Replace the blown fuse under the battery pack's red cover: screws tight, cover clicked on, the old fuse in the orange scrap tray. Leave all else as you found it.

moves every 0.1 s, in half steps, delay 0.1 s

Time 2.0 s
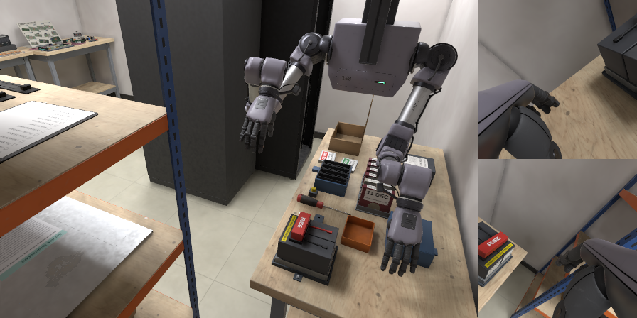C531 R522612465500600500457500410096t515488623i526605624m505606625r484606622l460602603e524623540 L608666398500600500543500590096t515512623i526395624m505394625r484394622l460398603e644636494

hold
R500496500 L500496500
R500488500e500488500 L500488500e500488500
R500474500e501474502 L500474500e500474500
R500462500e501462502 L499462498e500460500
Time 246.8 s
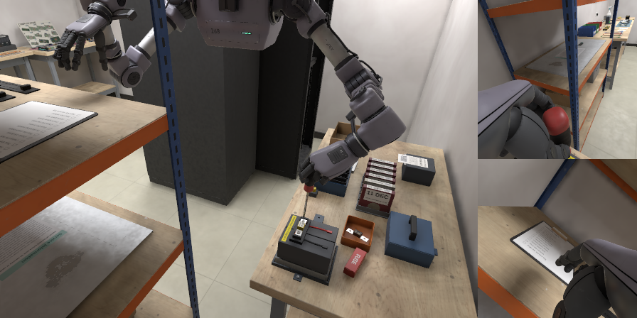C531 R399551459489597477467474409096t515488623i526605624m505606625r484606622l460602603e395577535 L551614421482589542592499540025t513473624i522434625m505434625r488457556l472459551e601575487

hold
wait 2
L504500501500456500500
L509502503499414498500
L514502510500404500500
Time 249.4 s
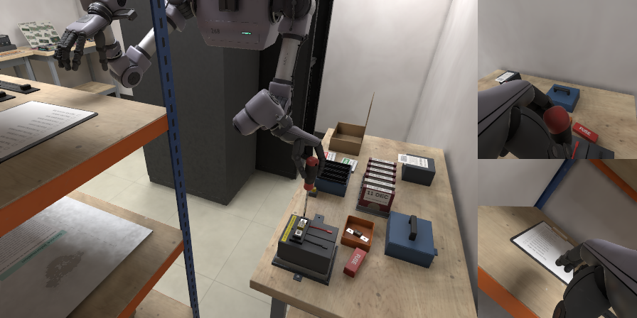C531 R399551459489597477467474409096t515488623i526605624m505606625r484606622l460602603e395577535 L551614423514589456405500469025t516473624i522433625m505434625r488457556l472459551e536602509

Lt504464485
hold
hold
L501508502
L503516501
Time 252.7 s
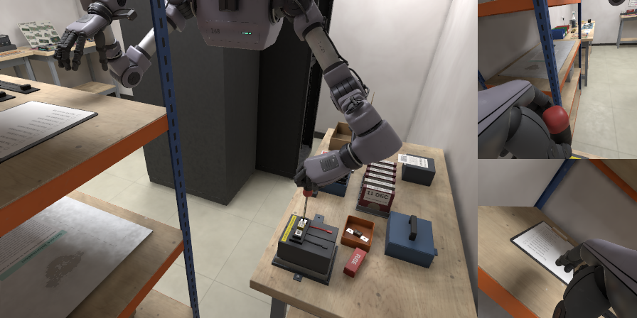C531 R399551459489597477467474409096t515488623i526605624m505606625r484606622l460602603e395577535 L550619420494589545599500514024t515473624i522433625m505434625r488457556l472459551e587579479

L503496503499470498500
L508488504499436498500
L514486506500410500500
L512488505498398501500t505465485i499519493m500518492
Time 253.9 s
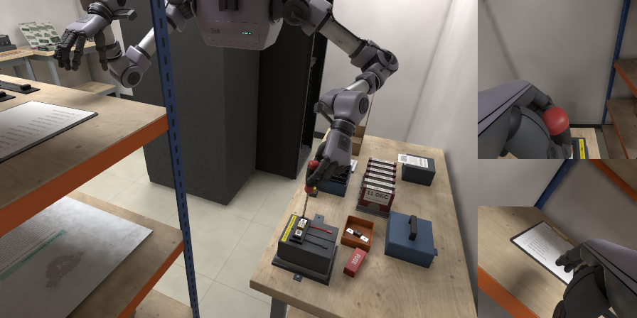C531 R399551459489597477467474409096t515488623i526605624m505606625r484606622l460602603e395577535 L552616421455589501500499600025t514473624i522434625m505434625r488457556l472459551e620567514

L498496507498408501500
L496498508500402500500
L494498508500402500500t506465485i499519493
L490498509500394500500
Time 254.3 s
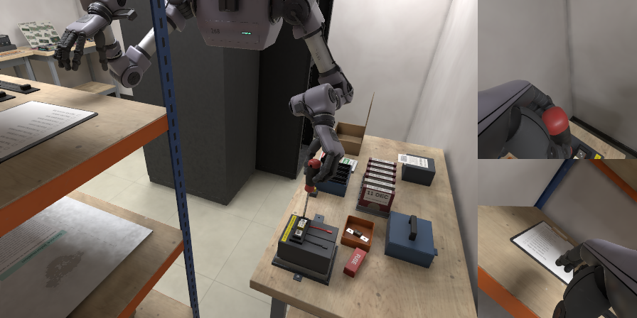C531 R399551459489597477467474409096t515488623i526605624m505606625r484606622l460602603e395577535 L552615422463589473441500580025t514473624i522434625m505434625r488457556l472459551e589596527

L488498508502388499500
L485496507502380499500
L484494503501376497500
L488494502501398497500
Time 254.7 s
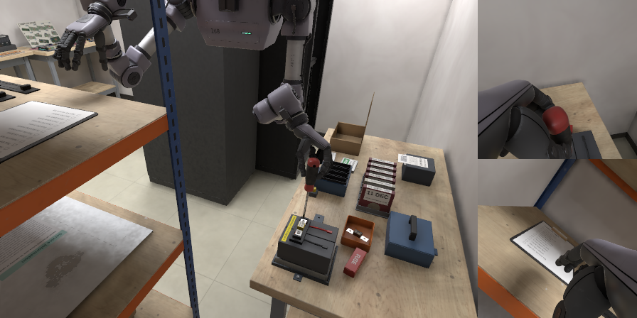C531 R399551459488597477467474409096t515488623i526605624m505606625r484606622l460602603e395577535 L551615423492589455401498515024t515473624i522434625m505434625r488457556l472459551e547605521

L493494498499444498500
hold
hold
L498500501
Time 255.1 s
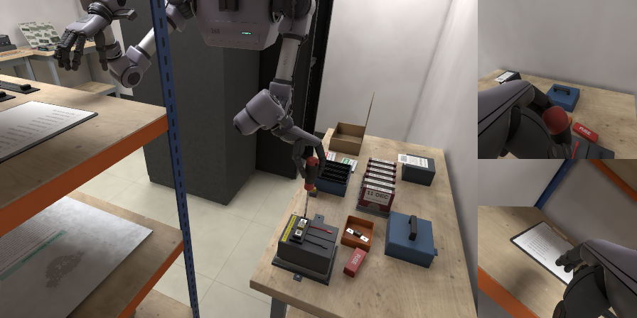C531 R399551459489597477467474409096t515488623i526605624m505606625r484606622l460602603e395577535 L551614423514589456405499469024t515473624i522434625m505434625r488457556l472459551e536602509

hold
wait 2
L501508497504500501500
L500514494508500499500
L500516494506500500500
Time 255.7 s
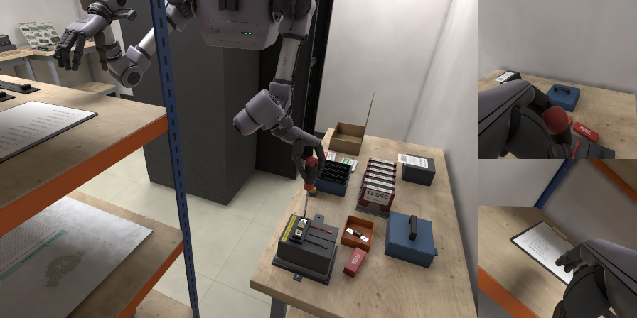C531 R399551459489597477467474409096t515488623i526605624m505606625r484606622l460602603e395577535 L551615423514589457405500469024t515473624i522434625m505434625r488457556l472459551e536602509

L499514498
L501514502
L500514500500508500500
L504510499500546500500
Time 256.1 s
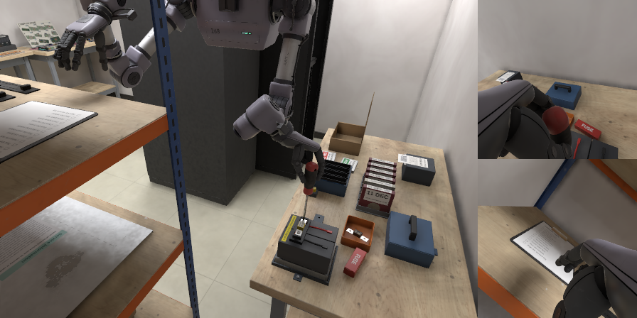C531 R399551459489597477467474409096t515488623i526605624m505606625r484606622l460602603e395577535 L551618423514591460405501469024t515473624i522434625m505434625r488457556l472459551e537602508

L507508502503588501500
L511506503500612500500
L510506499500616500500
L508506498500618500500
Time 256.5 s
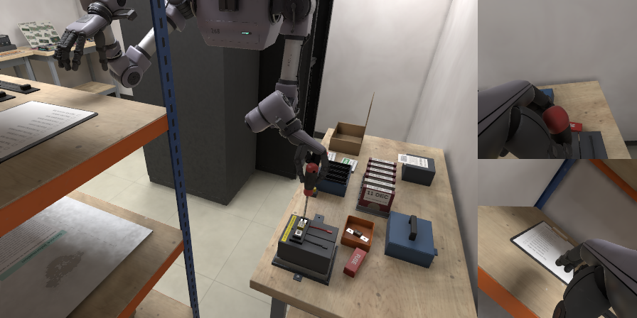C531 R399551459489597477467475409096t515488623i526605624m505606625r484606622l460602603e395577535 L551619422492591459402500519024t516473624i522433625m505435624r488457556l472459551e547605521

L505506496500616500500
L503506497500614500500
L501504497501614502500
L499506498503606501500
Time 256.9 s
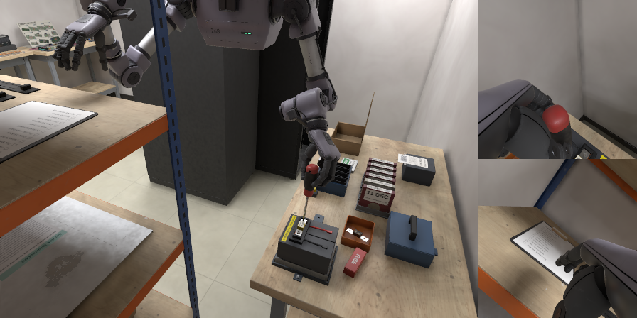C531 R399551459489597477467475409096t515488623i526605624m505606625r484606622l460602603e395577535 L551619421465591477447501585024t517473624i522433625m505435624r488457556l472459551e588597526

L499506498503600501500
L499506496503594501500
L503506495503588501500
L501506496503586501500t502465486i499520493
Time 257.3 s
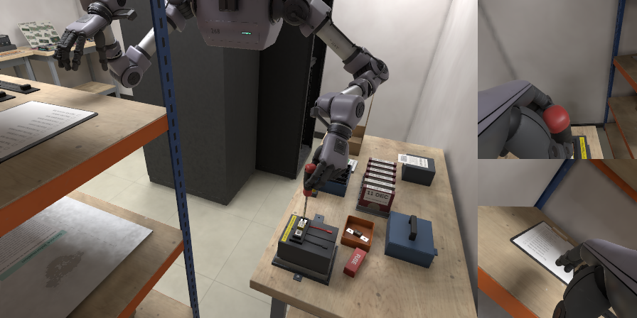C531 R399551459489597477467474409096t515488623i526605624m505606625r484606622l460602603e395577535 L551619421459591507517500599024t517473624i522433625m505435624r488457556l472459551e618570512

L499506496502590499500
L496506499500596500500
L492506501501602502500
L490506501503612501500
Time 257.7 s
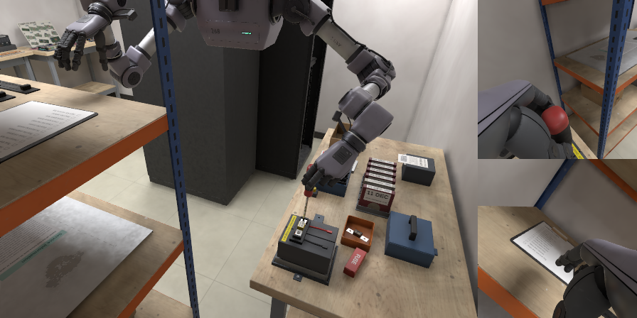C531 R399551459489597477467474409096t515488623i526605624m505606625r484606622l460602603e395577535 L551619420472591530572500570024t516473624i522434625m505435624r488457556l472459551e613570498

L489504504503598501500
L491504505502558499500
hold
hold
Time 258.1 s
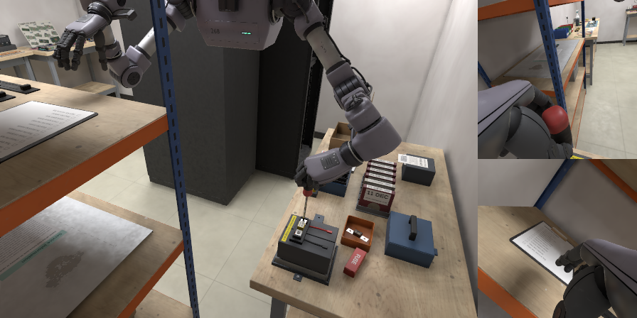C531 R399551459488597477467474409096t515488623i526605624m505606625r484606622l460602603e395577535 L550619421493591542599501515024t516473624i522434625m505435624r488457556l472459551e590579481

hold
hold
L503496501500468500500
L505488503500436500500t502464485i499519493
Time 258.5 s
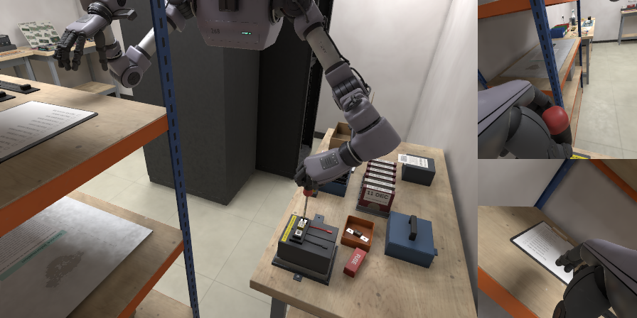C531 R399551459489597477467474409096t515488623i526605624m505606625r484606622l460602603e395577535 L550619421493591542599500516024t516473624i522434625m505435624r488457556l472459551e590579481

L510486505500410500500
L508488504500398500500
L506492506500400500500
L502494508499412503500
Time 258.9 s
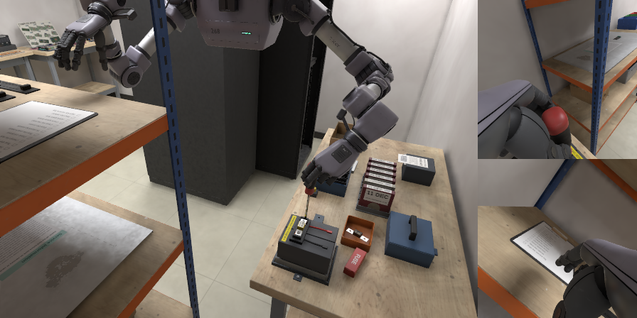C531 R399551459489597477467475409096t515488623i526605624m505606625r484606622l460602603e395577535 L552617421471591530569498572024t514473624i522434624m505434625r488457556l472459551e612569496

L498494507497418503500
L497496509497420503500
L494496508499420503500
L496496508499416503500
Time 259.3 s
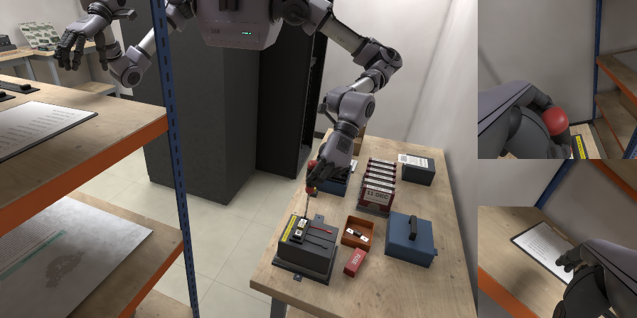C531 R399551459489597477467475409096t515488623i526605624m505606625r484606622l460602603e395577535 L552616422459591508518499598024t513473624i522434624m505434625r488457556l472459551e622562508

L497496505498412501500t506464485
L498496507497406499500
L496498506497400499500
L494498508498396501500
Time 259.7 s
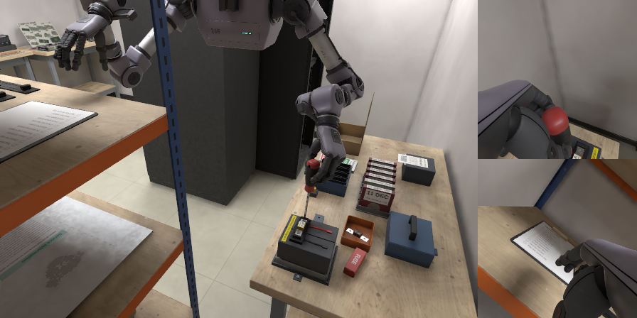C531 R399551459489597477467474409096t515488623i526605624m505606625r484606622l460602603e395577535 L552615422462591481455500590024t514473624i522434625m505434625r488457556l472459551e602588523

L494498506500394500500
L492498507502386499500
L489498504502382499500
L486496502501380497500
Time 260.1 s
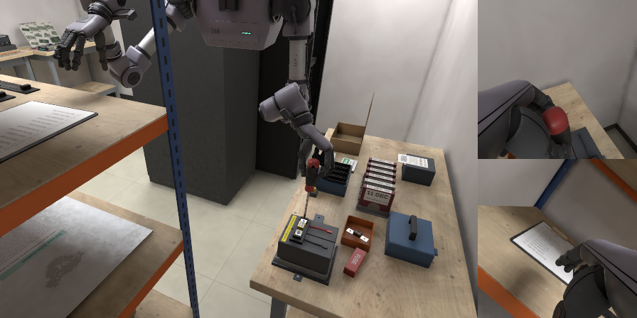C531 R399551459488597477467474409096t515488623i526605624m505606625r484606622l460602603e395577535 L551615422486591460406499533024t514473624i522434625m505434625r488457556l472459551e557605524

L487494500499386498500
L492494501499426498500
L498496501
hold
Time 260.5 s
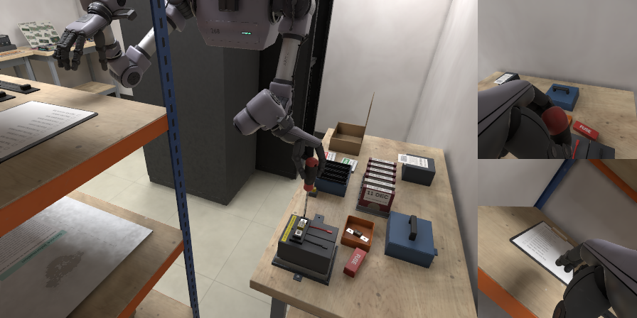C531 R399551459489597477467474409096t515488623i526605624m505606625r484606622l460602603e395577535 L551614422513590459405500469024t514473624i522434625m505434625r488457556l472459551e536602508

hold
hold
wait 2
L500508500
L498516501
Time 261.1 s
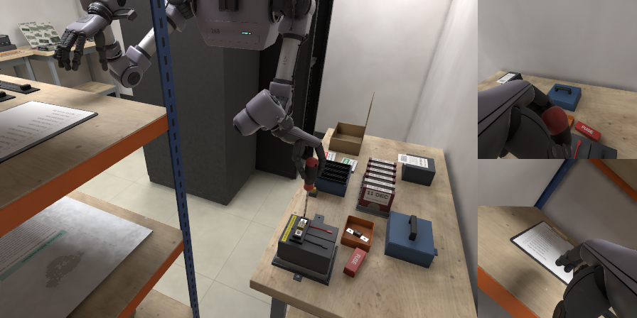C531 R399551459489597477467474409096t515488623i526605624m505606625r484606622l460602603e395577535 L551614423513591460405500469024t514473624i522434625m505434625r488457556l472459551e536602507

L499518503
L498514501
L500514500
L500514500500506500500
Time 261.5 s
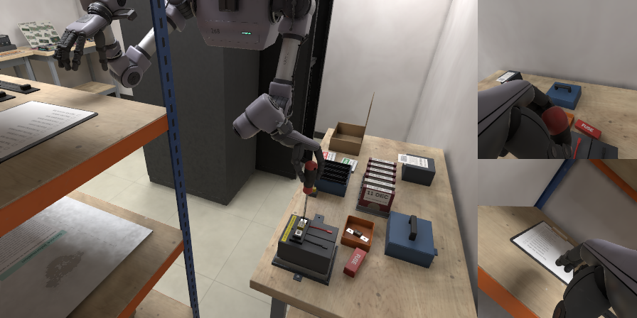C531 R399551459489597477467474409096t515488623i526605624m505606625r484606622l460602603e395577535 L550618423513591460405500469024t514473624i522434625m505434625r488457556l472459551e536602508

L504510501500546500500
L509506501502588499500
L512506505502610499500
L511506501500618500500
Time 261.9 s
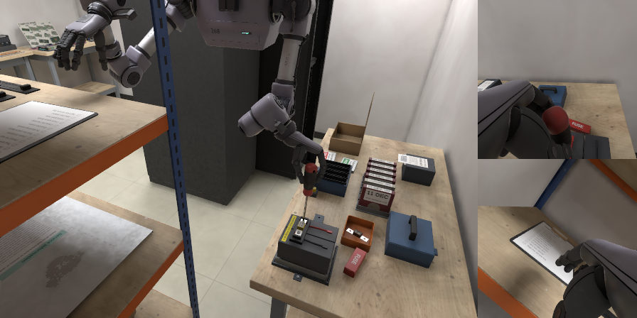C531 R399551459489597477467474409096t515488623i526605624m505606625r484606622l460602603e395577535 L551619422501591458400501498024t515473624i522434624m505435624r488457556l472459551e541604517

L510506497500616500500
L509506495500618500500
L504506494500612500500
L501506497501610502500
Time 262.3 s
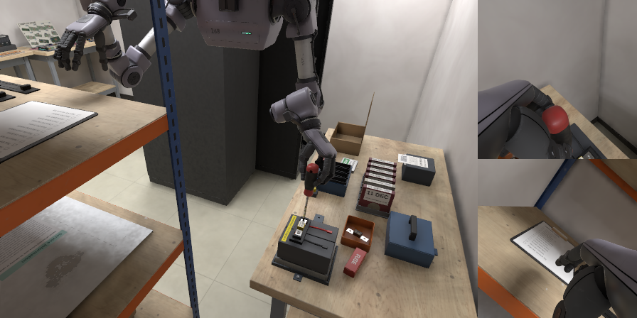C531 R399551459489597477467475409096t515488623i526605624m505606625r484606622l460602603e395577535 L552619422470591471431501573024t516473624i522434624m505435624r488457556l472459551e576602527

L499506498503602501500
L501506497503596501500
L501506496503592501500
L503506495503588501500
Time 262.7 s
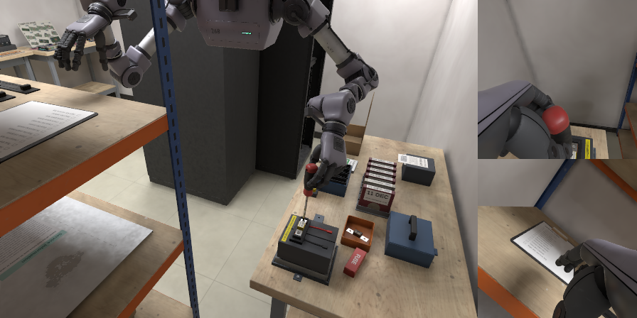C531 R399551459489597477467474409096t515488623i526605624m505606625r484606622l460602603e395577535 L551619421458591499499500600024t516473624i522434624m505435624r488457556l472459551e615576517

L503506495500584500500
L499508496500584500500
L495506497502594499500
L491506499503602501500i499518494
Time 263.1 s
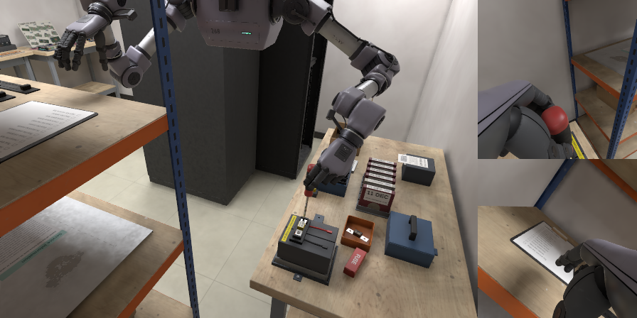C531 R399551459489597477467474409096t515488623i526605624m505606625r484606622l460602603e395577535 L552619421466591523556500583024t516473624i522434624m505435624r488457556l472459551e618566502

L489506499501612502500
L488506502501602502500
L490504503502566499500
hold
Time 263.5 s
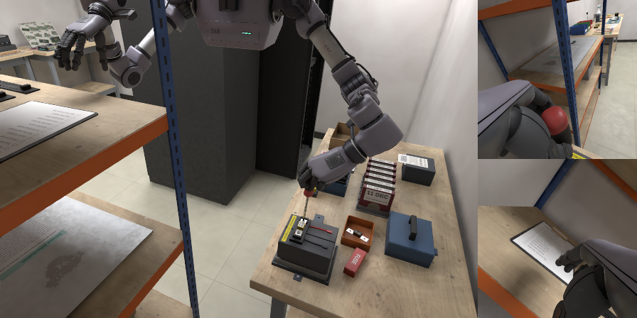C531 R399551459488597477467474409096t515488623i526605624m505606625r484606622l460602603e395577535 L551619420489591540597501526024t516473624i522434624m505435624r488457556l472459551e595578484

hold
L501504502500502500500
hold
hold
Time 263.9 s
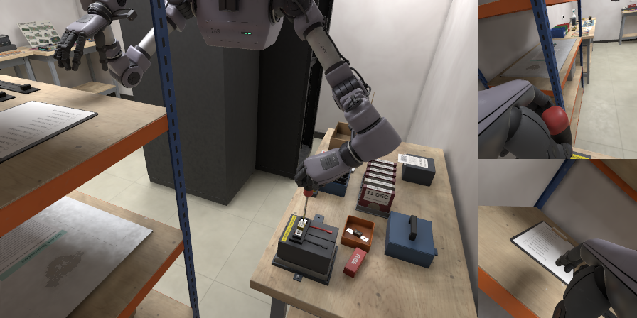C531 R399551459489597477467474409096t515488623i526605624m505606625r484606622l460602603e395577535 L551619421494591542599500515024t516473624i522434624m505435624r488457556l472459551e590579481

L503496503502468499500
L508488504500436500500
L513486506499410498500
L510488505500396500500
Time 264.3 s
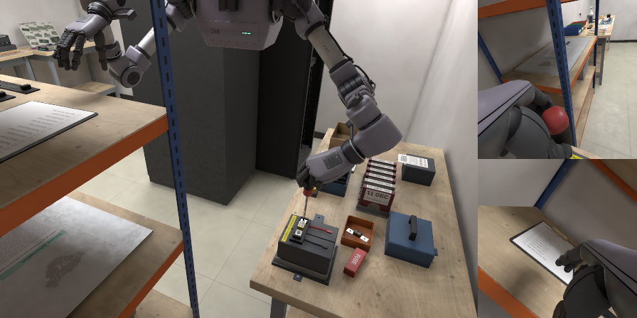C531 R399551459489597477467475409096t515488623i526605624m505606625r484606622l460602603e395577535 L551618421486591540594500535024t515473624i522434625m505435624r488457556l472459551e598577487

L504492507499402503500
L501494508499412503500
L496494508499420503500
L497496509499422503500
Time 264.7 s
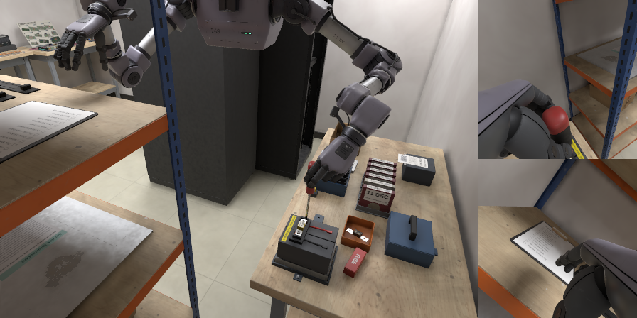C531 R399551459489597477467475409096t515488623i526605624m505606625r484606622l460602603e395577535 L552617421465591522550499586024t515473624i522434625m505435624r488457556l472459551e621561503

L497496509499420503500
L496496508496420501500
L498496507498414501500
L498498507498408501500
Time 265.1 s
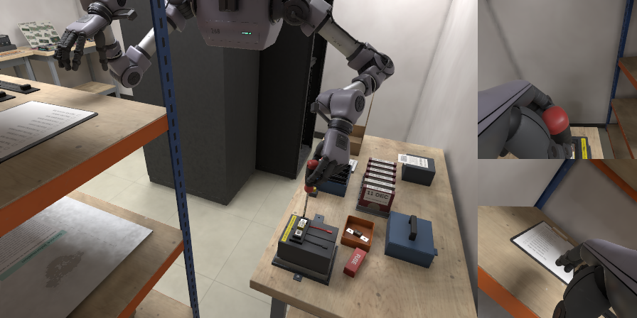C531 R399551459489597477467474409096t515488623i526605624m505606625r484606622l460602603e395577535 L551616422458591499497500600024t515473624i522434625m505435624r488457556l472459551e618571515

L497498505497402499500
L494498506499396498500
L492498507502394499500
L490498507502388499500
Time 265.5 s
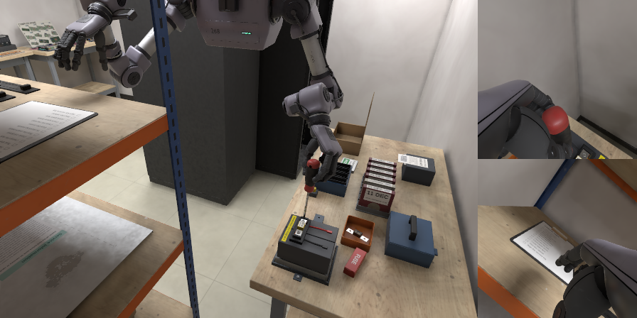C531 R399551459489597477467474409096t515488623i526605624m505606625r484606622l460602603e395577535 L552615422468590472435501576024t515473624i522434625m505435624r488457556l472459551e580600526

L487498506500382500500
L486496502499378498500
L485494500501382497500
L491494499501422497500
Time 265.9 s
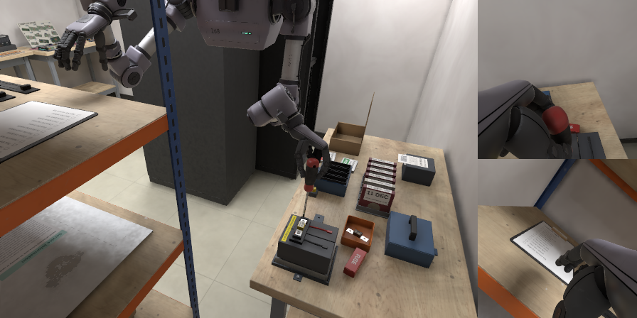C531 R399551459488597477467474409096t515488623i526605624m505606625r484606622l460602603e395577535 L551615423498590457400500503024t515473624i522434625m505435624r488457556l472459551e543604517

L497496499502468499500
hold
hold
hold
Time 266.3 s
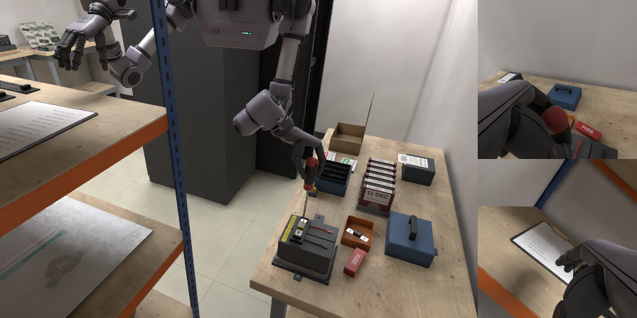C531 R399551459489597477467474409096t515488623i526605624m505606625r484606622l460602603e395577535 L551614423513591460405500469024t515473624i522434625m505435624r488457556l472459551e536602507

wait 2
L501508502
L503516501
L503518501
L502514499
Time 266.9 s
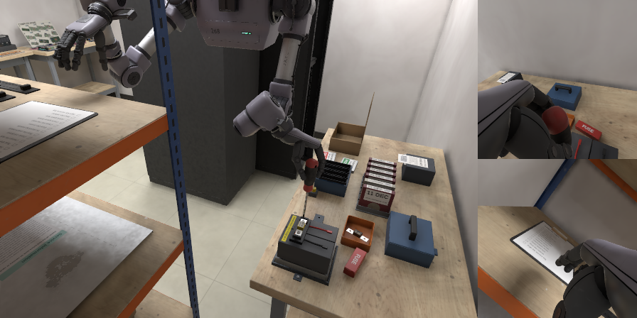C531 R399551459489597477467474409096t515488623i526605624m505606625r484606622l460602603e395577535 L551616423513591460405500469024t515473624i522434625m505435624r488457556l472459551e536602508

L500514500
L500514500499508498500
L504510501500546500500
L509508501500588500500
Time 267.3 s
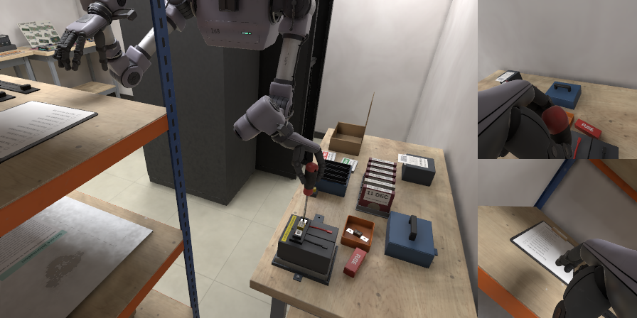C531 R399551459489597477467474409096t515488623i526605624m505606625r484606622l460602603e395577535 L551619423513591460404501471024t515473624i522434625m505435624r488457556l472459551e537602509

L511506503500612500500
L510506499500616500500t502464485i499518494
L509506495500616500500
L506506494500616500500
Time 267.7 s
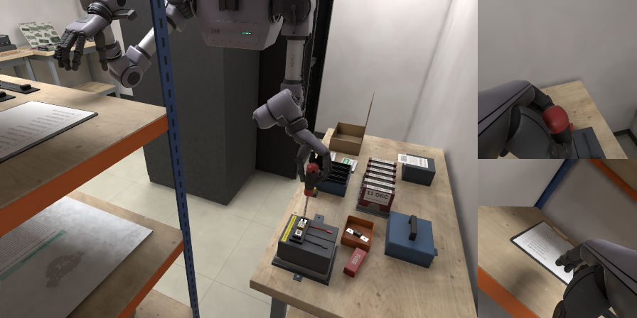C531 R399551459489597477467475409096t515488623i526605624m505606625r484606622l460602603e395577535 L552619422484591461408501539024t516473624i522434625m505435624r488457556l472459551e555605525

L503506495500616500500
L501506496502612499500
L501506496502606499500
L501506496503600501500
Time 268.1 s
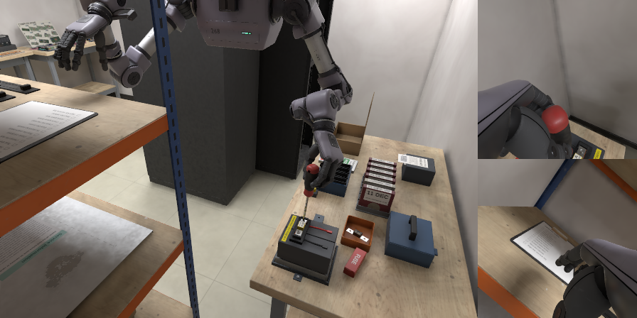C531 R399551459489597477467475409096t515488623i526605624m505606625r484606622l460602603e395577535 L551619421461591485465501594024t515473624i522434625m505435624r488457556l472459551e600590524

L499508496503594501500
L501508496501590502500
L499508496501586502500
L499508496502590499500
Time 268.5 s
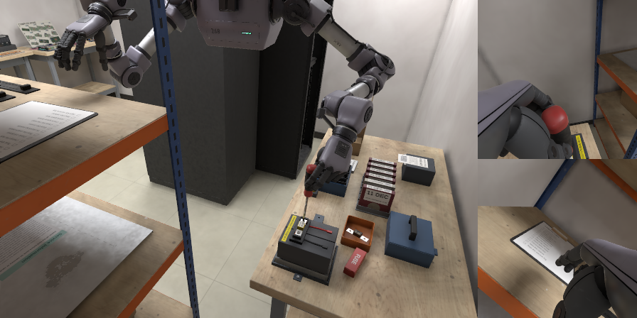C531 R399551459489597477467474409096t515488623i526605624m505606625r484606622l460602603e395577535 L551619421461591513532500595024t515473624i522434625m505435624r488457556l472459551e619566508

L493506498502600499500
L487506500501608502500
L486508502501614502500
L487506504503594501500
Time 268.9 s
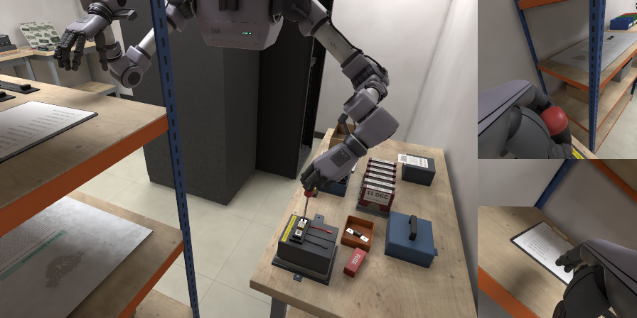C531 R399551459489597477467474409096t515488623i526605624m505606625r484606622l460602603e395577535 L551619420478591535584500554024t515473624i522434624m505434624r488457556l472459551e606574492

L491504505503552501500
hold
hold
hold
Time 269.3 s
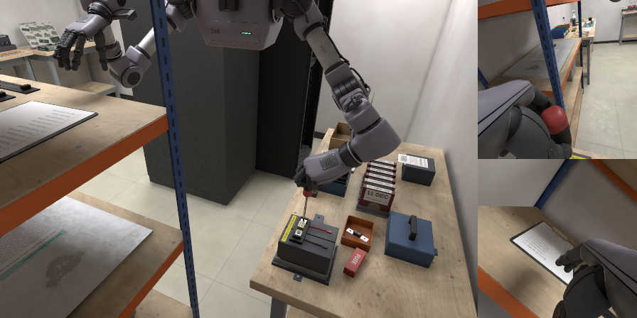C531 R399551459489597477467474409096t515488623i526605624m505606625r484606622l460602603e395577535 L550619421493591542599500515024t515473624i522434625m505434624r488457556l472459551e589579481

hold
hold
L503496501500470500500
L505486503500444500500
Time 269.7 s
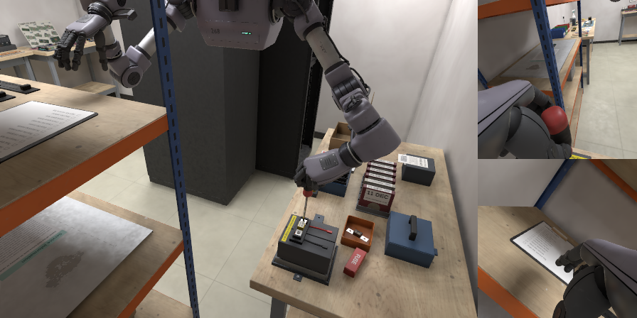C531 R399551459489597477467474409096t515488623i526605624m505606625r484606622l460602603e395577535 L550619420493591542599500516024t515473624i522434625m505434625r488457556l472459551e589579481

L506474504500454500500
L500468500
L497480499
L500492500
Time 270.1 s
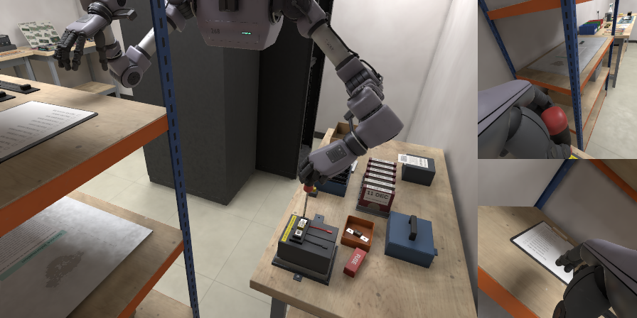C531 R399551459489597477467474409096t515488623i526605624m505606625r484606622l460602603e395577535 L550614421483591538591500541024t513473624i522434625m505434625r488457556l472459551e602574488

Lt506465485i499518494
hold
L500500500
hold
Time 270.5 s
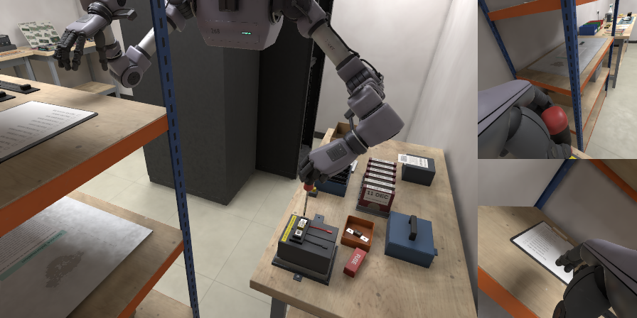C531 R399551459489597477467474409096t515488623i526605624m505606625r484606622l460602603e395577535 L550614421483591539591500541024t514473624i522434625m505434625r488457556l472459551e603574488

hold
L504502501500454500500
L509502503499412498500
L513502508500402500500
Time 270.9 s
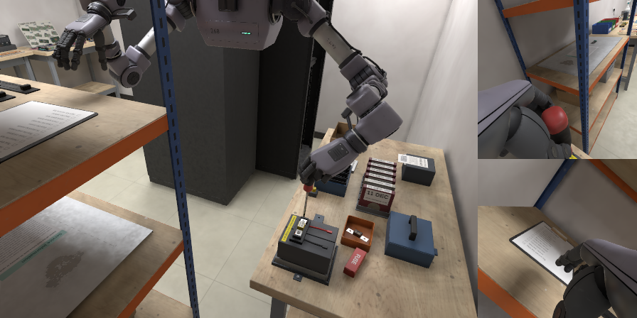C531 R399551459489597477468474409096t515488623i526605624m505606625r484606622l460602603e395577535 L551614420476591534581499559024t515473624i522433625m505434625r488457556l472459551e606572491

L504498505499414503500
L497498505499422503500
L499500509499424503500
L497500509499424503500
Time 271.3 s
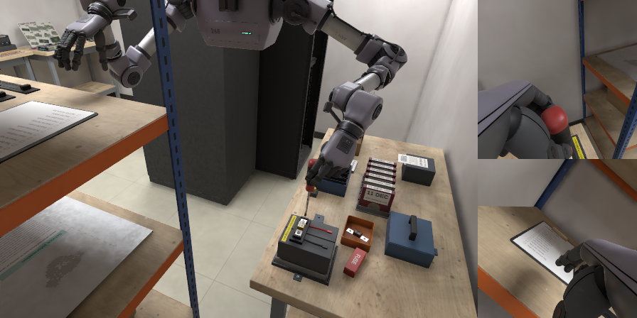C531 R399551459489597477467475409096t515488623i526605624m505606625r484606622l460602603e395577535 L552614421461591514533499594024t515473624i522433625m505434625r488457556l472459551e623558504

L499500509498420501500
L500500506498414501500
L500500506498408501500
L498500507498406501500
